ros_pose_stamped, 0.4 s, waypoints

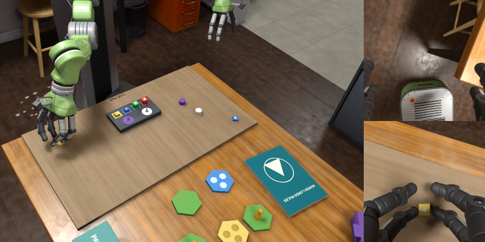R 323 -653 53, -2 -42 -91, -100 5 0, 17, tips 18 -17 147, 18 16 146, -18 17 146, -18 -16 147. L 519 111 99, 19 -16 -97, -6 -99 15, 126, tips 18 74 147, 18 -74 147, -18 -74 147, -18 74 147. Camera 929 -1076 832, -29 64 -71, 87 49 7
right_pose: {position: {x: 0.3226, y: -0.6530, z: 0.0534}, orientation: {x: 0.675, y: -0.706, z: 0.149, w: 0.158}}
right_gripper: {position: 0.0166}
right_thumb: {thumb_x: 0.0184, thumb_y: -0.0166, thumb_z: 0.1467}
right_index: {index_x: 0.0184, index_y: 0.0160, index_z: 0.1465}
right_middle: {middle_x: -0.0184, middle_y: 0.0167, middle_z: 0.1463}
right_ring: {ring_x: -0.0184, ring_y: -0.0161, ring_z: 0.1467}
left_pose: {position: {x: 0.5194, y: 0.1106, z: 0.0992}, orientation: {x: 0.992, y: -0.024, z: 0.097, w: 0.080}}
left_gripper: {position: 0.1261}
left_thumb: {thumb_x: 0.0184, thumb_y: 0.0740, thumb_z: 0.1466}
left_index: {index_x: 0.0184, index_y: -0.0741, index_z: 0.1465}
left_middle: {middle_x: -0.0184, middle_y: -0.0741, middle_z: 0.1465}
left_ring: {ring_x: -0.0184, ring_y: 0.0741, ring_z: 0.1465}

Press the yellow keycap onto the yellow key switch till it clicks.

right_pose: {position: {x: 0.3225, y: -0.6524, z: 0.0410}, orientation: {x: 0.674, y: -0.706, z: 0.150, w: 0.158}}
right_gripper: {position: 0.0052}
right_thumb: {thumb_x: 0.0184, thumb_y: -0.0100, thumb_z: 0.1467}
right_index: {index_x: 0.0184, index_y: 0.0099, index_z: 0.1465}
right_middle: {middle_x: -0.0184, middle_y: 0.0125, middle_z: 0.1463}
right_ring: {ring_x: -0.0184, ring_y: -0.0099, ring_z: 0.1467}
left_pose: {position: {x: 0.5191, y: 0.1112, z: 0.0992}, orientation: {x: 0.992, y: -0.025, z: 0.097, w: 0.080}}
